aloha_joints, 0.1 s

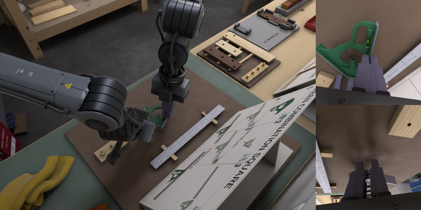R joints 76 20 -91 59 -69 23 16, 552 -56 51, -20 49 -85, -92 -40 -1, 13. L joints 81 13 -92 71 -73 -6 80, 559 22 68, 7 -15 -99, 92 40 0, 2. Torso joints 622. Base. Camera 850 -277 622, -47 42 -78, 68 73 -1
[1.409, 0.229, -1.608, 1.238, -1.280, -0.099, 1.398, 0.02, 1.329, 0.341, -1.583, 1.026, -1.212, 0.395, 0.281, 0.14, 0.622, 0.000, 0.000, 0.000]

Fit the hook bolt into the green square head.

[1.410, 0.229, -1.607, 1.238, -1.280, -0.098, 1.398, 0.00, 1.326, 0.338, -1.580, 1.031, -1.209, 0.388, 0.290, 0.14, 0.622, 0.000, 0.000, 0.000]
